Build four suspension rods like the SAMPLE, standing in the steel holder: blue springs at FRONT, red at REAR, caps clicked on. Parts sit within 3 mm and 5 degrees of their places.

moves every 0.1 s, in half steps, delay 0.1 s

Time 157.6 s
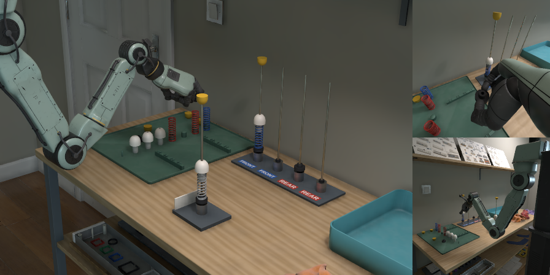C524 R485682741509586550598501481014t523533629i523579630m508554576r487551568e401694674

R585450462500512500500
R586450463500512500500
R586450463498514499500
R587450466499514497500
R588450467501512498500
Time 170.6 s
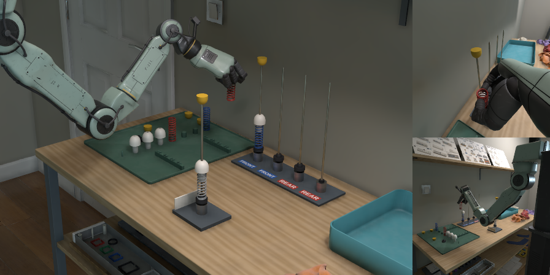C524 R522667744539578548578500438011t522535628i523576631m508554576r487552568e423677689

R559444431500512500500
R561444435500510500500
R563442436498510499500
R565444437500512500500
R567444438500512500500
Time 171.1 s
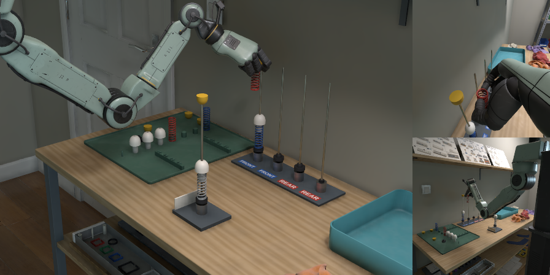C524 R541649723544579543571499429011t522535628i523576631m508554576r487552568e438667686

R567444438498510499500
R565442440498510499500
R564444442501512498500
R559450446501510498500
R547460457498508499500
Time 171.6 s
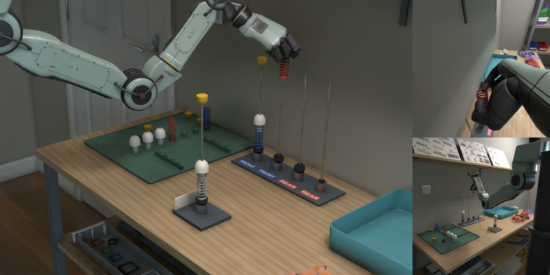C524 R560634706548579539563500423011t522535628i523576631m508554576r487552568e453651682

R532472473498506499500
R516484487
hold
hold
hold
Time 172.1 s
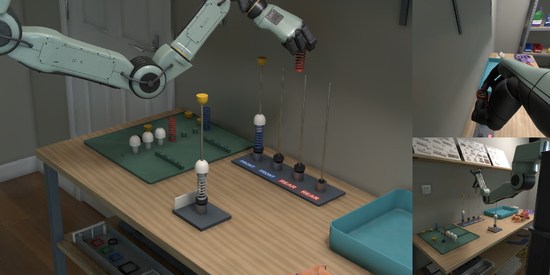C524 R568627699549579536560499420011t522535628i523576631m508554576r487552568e458642679

R500500500501500498500
hold
hold
R509502508
R517508514t501505499i502491496
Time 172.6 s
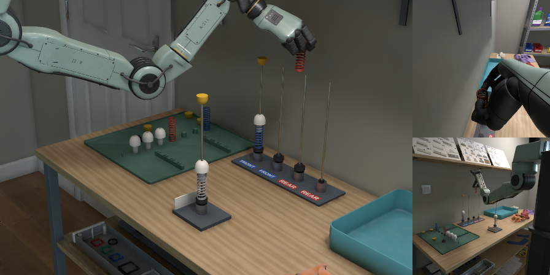C524 R568627699550578536560499420011t522535628i523576631m508554576r487552568e458643679

R524514518
R524522518
R514532512
R505542503
R500558500
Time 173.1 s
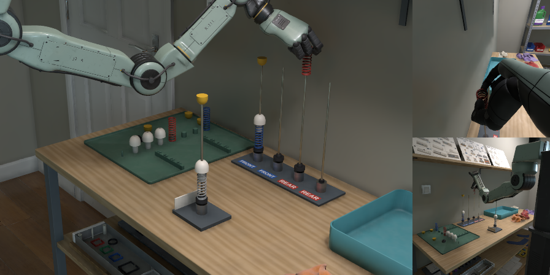C524 R574633703550579536560499420011t523535629i524576631m508554576r487552568e459641680

R498574499
R500590500
R500598500
R500600500
R500598500
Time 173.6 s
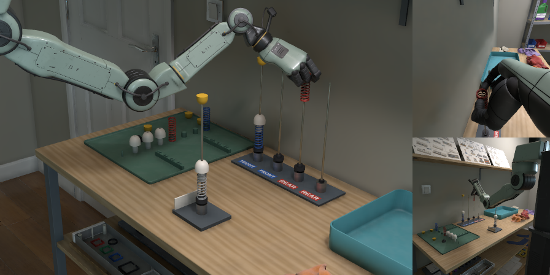C524 R574654703550579536560499420011t523534629i524575631m508554576r487552568e453653678

R500598500
R498600499
R498600499
R500598500
R500590500
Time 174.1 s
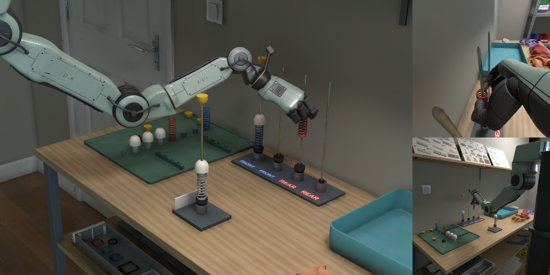C524 R574683703550579536560499420011t523534629i524575631m508554576r487552568e446663676

R498578499
R498554499
R500532500
R500512500
hold
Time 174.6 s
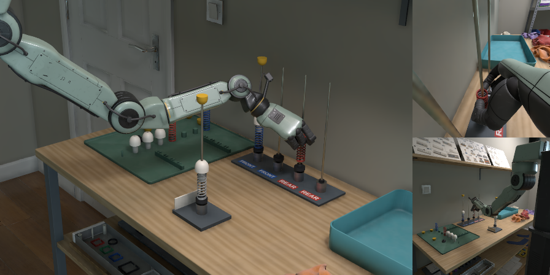C524 R574701703550578537560499420011t523534629i524575631m508554576r487552568e444666675

hold
hold
R500504500
R500508500
R498512499499502502500
R498512499
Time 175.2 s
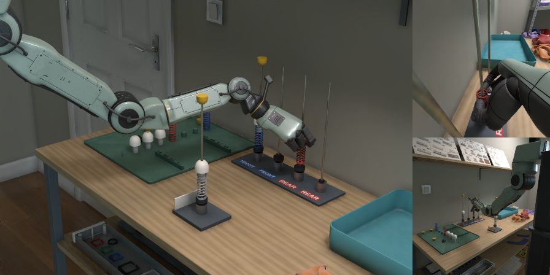C524 R574702703550579536560499420011t523534629i524575631m508554576r487552568e444666675

R499510502500500500500
R497510501
R498506499
hold
hold
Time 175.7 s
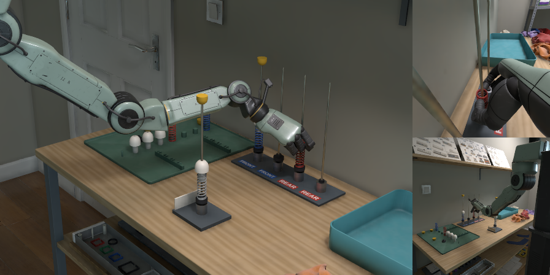C524 R573705703550579536560499420011t523534629i524575631m508554576r487552568e443667675

hold
Rt500504498i500494497
Rt500501499i500498499
Rt500499500i501500500
Ri501500500
Rt500499500i500501500
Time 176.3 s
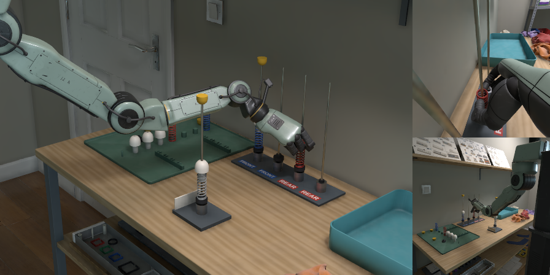C524 R573705703550579536560499420012t523534629i524577631m508554576r487552568e443667675

Rt500499500
Rt500496500i499503499
Rt500492501i499508499m500499504r500499503
Rt500492500i499509500m500498508r500497507
Rt500497499i499506500m500498509r500497508
Rm500500507r500499507
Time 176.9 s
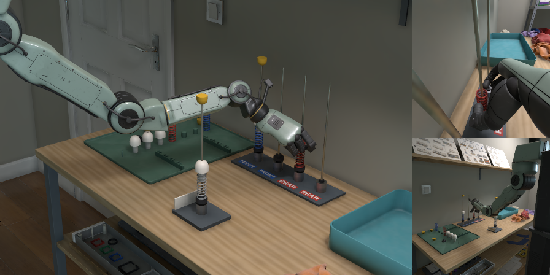C524 R573705703550579536560499420024t523526630i523585630m508553580r487550571e443667675

Rm500500505r500500505
Rm500500504
hold
Rr500500501
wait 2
R488500492
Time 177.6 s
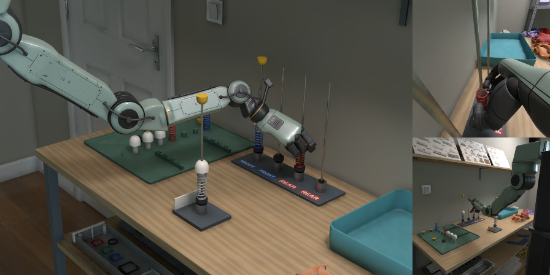C524 R573705703550579536560499420024t523526628i522587630m508552589r487549580e443667675

R477500485
R458502480500498500500
R442500483
R431504510500494500500
R428504544500490500500
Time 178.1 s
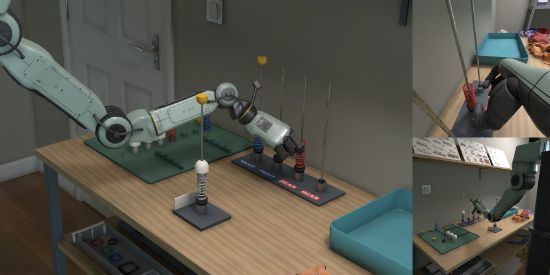C524 R563705699550579537561499420024t523526628i522587630m508552589r487549580e435676671

R427506565500488500500
R424506572500488500500
R422506576502488501500
R422504576502488501500
R422504576499488502500
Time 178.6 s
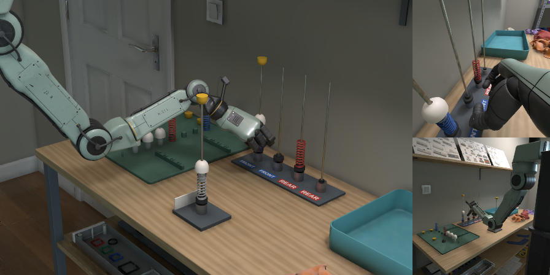C524 R541706717546578542569499427024t523526628i522587630m508552589r487549580e420686673

R422506576499486502500
R422506576502486501500
R424504577502486501500
R429504580502486501500
R435504584500488500500
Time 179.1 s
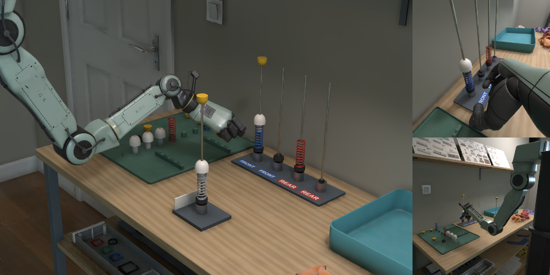C524 R519707738540579547577499436024t523526628i522587630m508552589r487549580e407691676

R442506589499488502500
R450506594501486503500
R458504597502486501500
R466504600500488500500
R475502603500488500500
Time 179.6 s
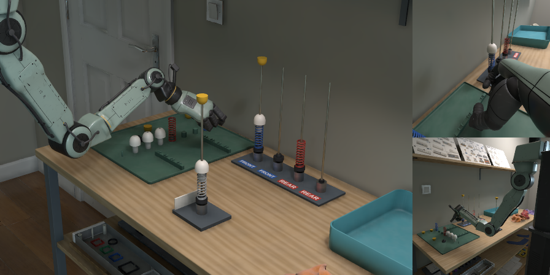C524 R504709764534579551584499445024t523526628i522587630m508552589r487549580e403690684

R486504606502488501500
R496502605502490501500
R502502604502490501500
R509500596500490500500
R514500585500492500500
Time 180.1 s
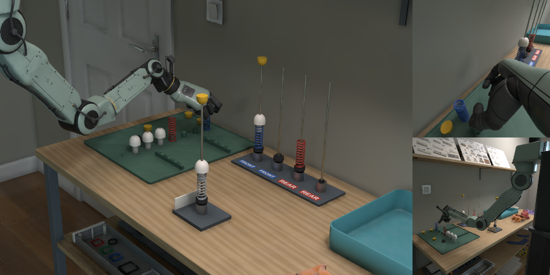C524 R501710790529579554588500453024t523526628i522587630m508552589r487549580e407680700

R510500561
R508500536502498501500
R505498515
hold
hold
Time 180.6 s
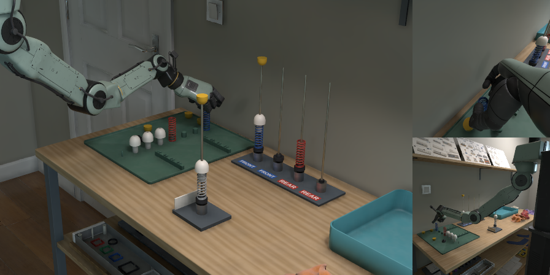C524 R503710805526579555590500457024t523526628i522587630m508552589r487549580e412669712

hold
R500508500
R500516500
R501526498
R501530498
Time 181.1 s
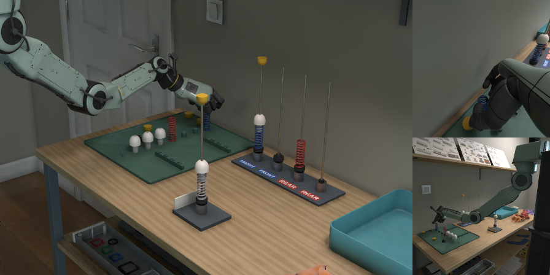C524 R503713805526579556590500457024t523526628i522587630m508552589r487549580e412669711

R500526500
R500518500
R498510499
hold
hold
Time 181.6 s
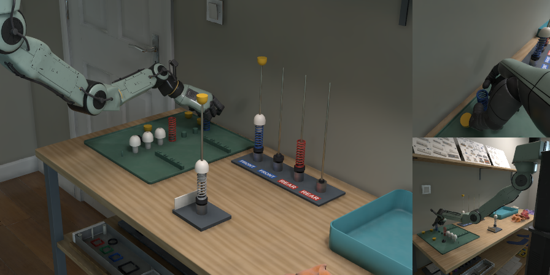C524 R503718805526579556590500457024t523526628i522587630m508552589r487549580e412668711

hold
Rt500502500i500498500
Rt499505500i500495500
hold
Rt500503500i501495500
Rt500502500i500495500
Ri500495500
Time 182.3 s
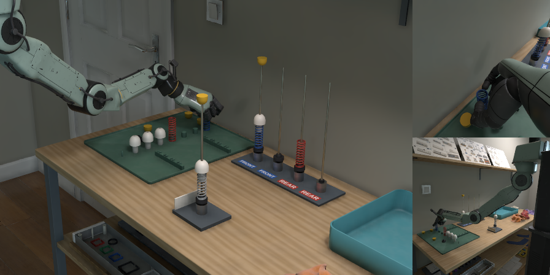C524 R503718805526579556590500457017t522530628i523582630m508552589r487549580e412669711

Rt500502500i500495500
Rt500503500i500495500
Rt500501500i500498500
Rt500501499i500498499r500500499
Rt501504498i501496497m500500497r500500496
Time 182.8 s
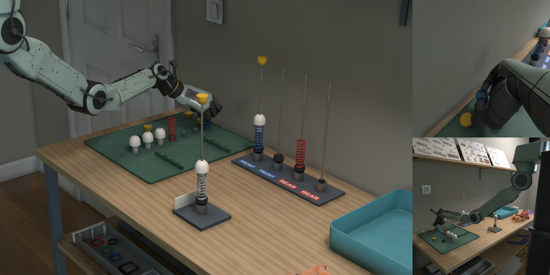C524 R503718805526579556590500457012t522532629i523576631m508552589r487549580e412669711

Rt501507498i501494497m500500496
R500498500t501506498m500500496r500500496
R500486500t500506498i501492497m500500496r500500497
R500472500t500506498m500500496r500500497
R500448500m500500496r500501497
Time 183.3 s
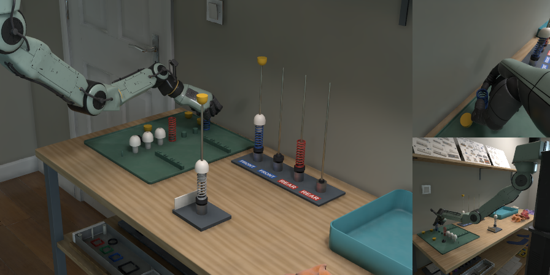C524 R503717805526579556590500457010t523535628i524576630m508552584r487549574e412669711

R501424498m500500496r500501497
R504410491
R508404481m500500497r500501497
R512406467
R517412452m500501498r500501498
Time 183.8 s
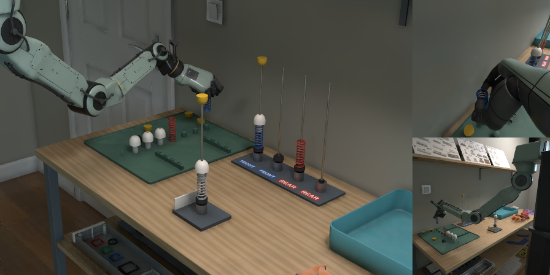C524 R503696803527579556590500457010t522535628i523576631m508552579r487550570e412669711

R524424437500502500500
R526432427
R528438420
R528440420
R530438421498502499500
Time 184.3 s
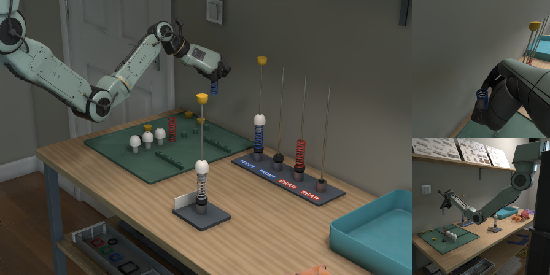C524 R510675786527578556590500456010t522535628i523576631m508553577r487551568e417672704

R528438420
R528440420
R529440419500502500500
R529438419
R530438421499502502500
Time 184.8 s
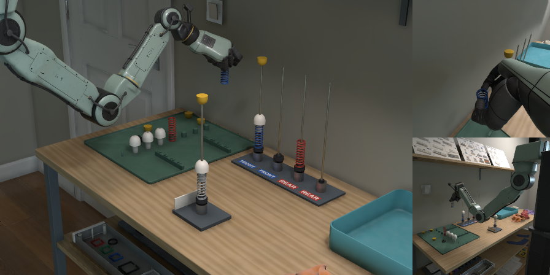C524 R518658764528578555589500455010t522535628i523576631m508553577r487551568e424671698

R530438421
R530440421500502500500
R536444423
R543448423498502499500
R551450426
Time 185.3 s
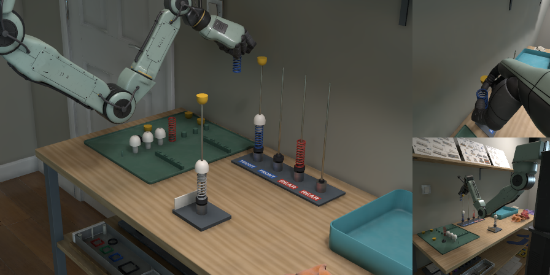C524 R527641742529578555589500454010t522535628i523576631m508553577r487551568e436666691

R558456430500502500500
R566462431
R570466436500502500500
R569474445
R564482453
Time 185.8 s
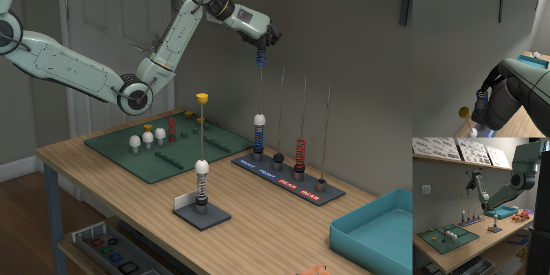C524 R544630723529579554588500452010t522535628i523576631m508553577r487551568e450655682

R547490468499502497500
R530494484499504497500
R512498496
hold
hold
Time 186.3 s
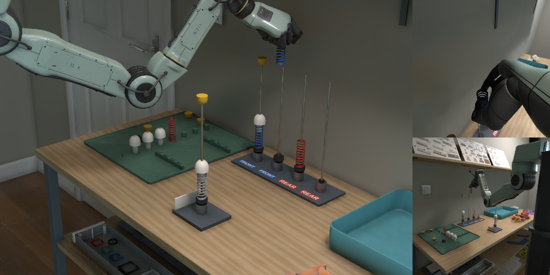C524 R556627715531579553587499451010t522535628i523576631m508553577r487551568e456649677

hold
R506502509
R511508519
R512516525
R514522526
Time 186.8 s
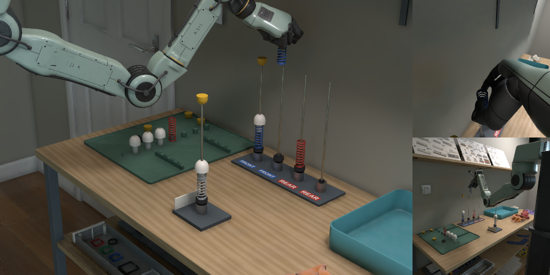C524 R557628717531579553587499451010t522535628i523576631m508553577r487551568e456648678

R509532515
R502542504
R498560499
R500576500
R500590500
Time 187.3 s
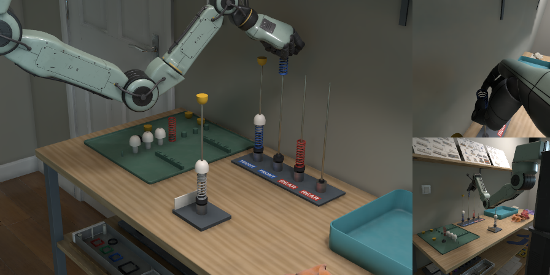C524 R559639721531579553587499451010t522535628i523576631m508553577r487551568e452653679

R500598500
R500600500
R500598500
R500598500
R500600500
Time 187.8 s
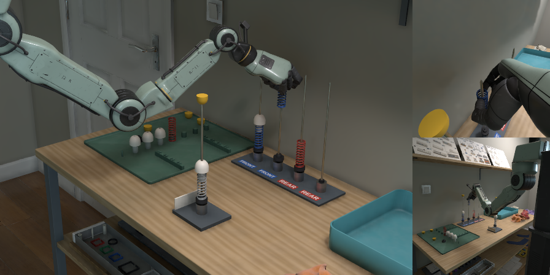C524 R559665721531579553587499451010t522535628i523576631m508553577r487551568e444666676

R500600500
R499596497
R499588497
R498578499
R500554500
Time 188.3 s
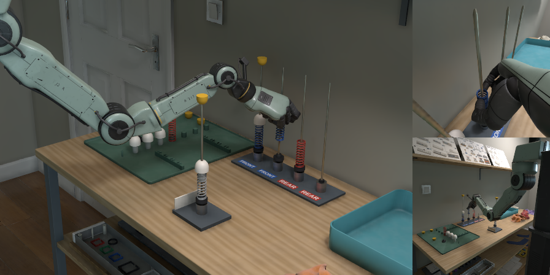C524 R559693721531579553587499451010t522535628i523576631m508553577r487551568e436675673

R500532500
R500512500
hold
hold
R497504501
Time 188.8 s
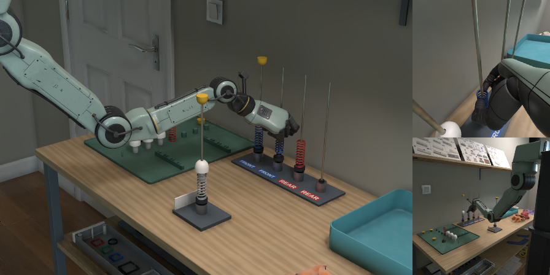C524 R559701721531579553587499451010t522535628i523576631m508553577r487551568e435676672

R499510502
R499514502
R500514500
R498512499
R498510499
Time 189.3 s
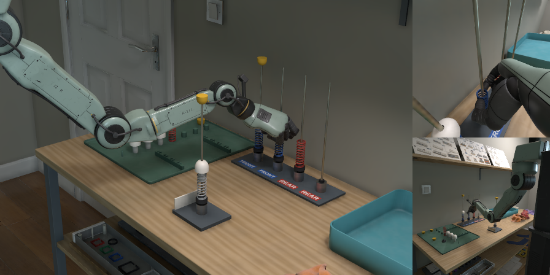C524 R559704721531579553587499451010t522535628i523576631m508553577r487551568e434677672

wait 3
Rt500504499i501493497m500501499r500501499
Rt500501499i500498499m500500499r500501500
Rt500499500i500501500m500499500r500499500
Rm500499501r500499501
Rt500499500
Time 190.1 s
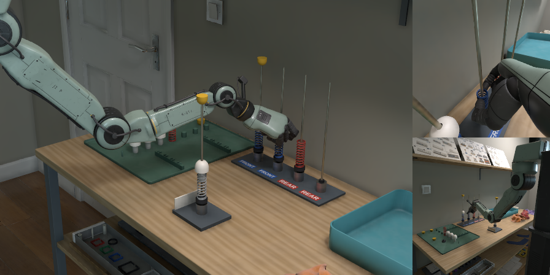C524 R559705721531579553587499451012t522534628i523578631m508553576r487551568e434677672

Rt500499500i500501500
Rt500496501i500503500
Rt500492500i499508499m500500504r500499503
Rt500492501i499508499m500500507r500499506
Rt500496500i499505500m500500507r500498507
Rm500500507r500499506
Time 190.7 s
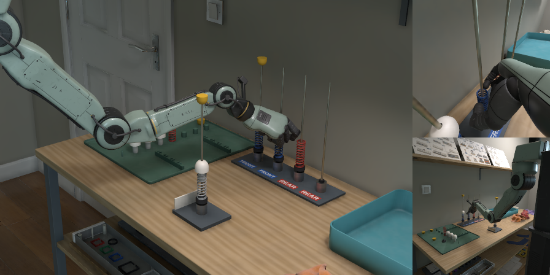C524 R559705721531579553587499451025t522525629i522586630m508553582r487550573e434677672

Rt500501499m500500506r500499505
hold
Rr500500502
hold
R498500499t500498500i500502500
R490500493t500497500i500503500
R479500484
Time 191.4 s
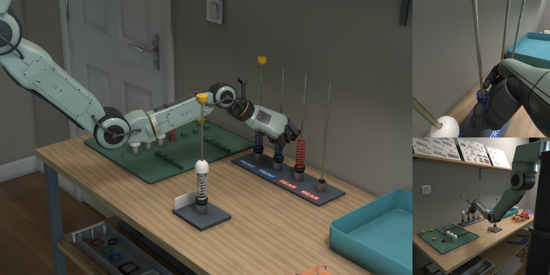C524 R559705721531579553587499451024t522526628i522587630m508553589r487548579e434677672

R461500475
R442500472
R424502491499498502500
R414502515
R410502532496498502500
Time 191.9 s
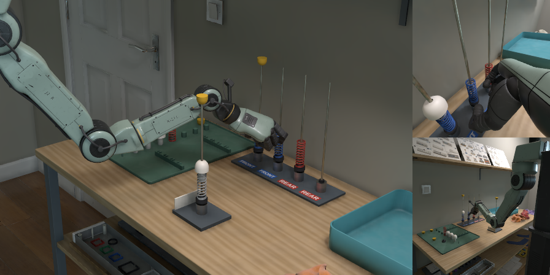C524 R546705716531579553587499451029t522523628i522589631m508553589r487548580e422686667

R407504540496498502500
R406504541498498503500
R406504539498496503500
R406504539496496502500
R406504541495498504500
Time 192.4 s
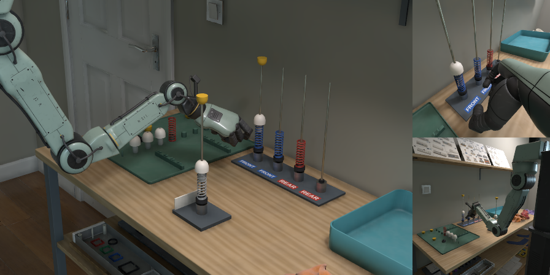C524 R520706725529581551588499452029t522523628i522589631m508553589r487548580e405694667

R406504541497498505500
R406504541498496503500
R406502539498496503500
R406502539498498503500
R406504541498498503500
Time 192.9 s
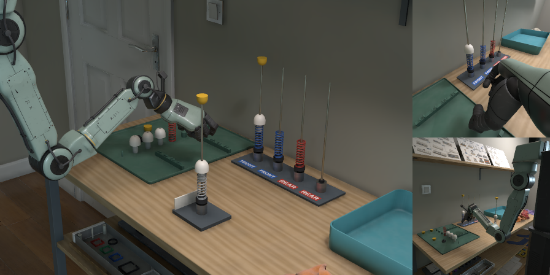C524 R493707735527583549589499454029t522523628i522589631m508553589r487548580e391699666

R406504541496496502500
R406502541496496502500
R404504540497498505500
R406504539497498505500
R407504540
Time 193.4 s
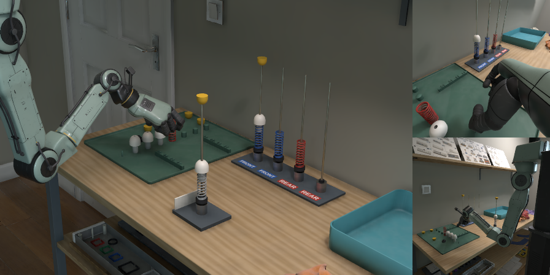C524 R466708745524585547589499455029t522523628i522589631m508553589r487548580e382700664

R411508537498496503500
R420514534
R442530527498498503500
R465544518
R486542507
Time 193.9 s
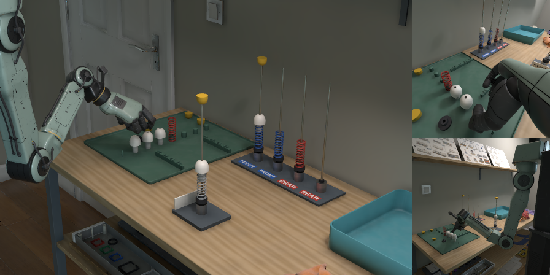C524 R444712754522586545590499457029t522523628i522589631m508553589r487548580e376701664

R494530501
R498516499
hold
hold
hold
R500506500
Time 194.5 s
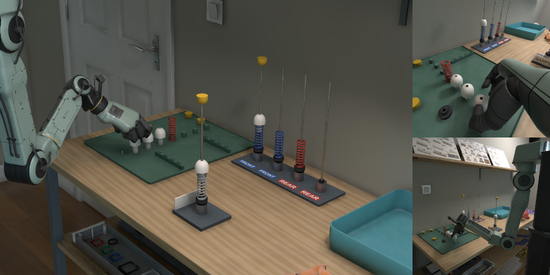C524 R442719755522586545590500457029t522523628i522589631m508553589r487548580e375701662

R502514501
R502526501
R502532501
R500526500
R500518500
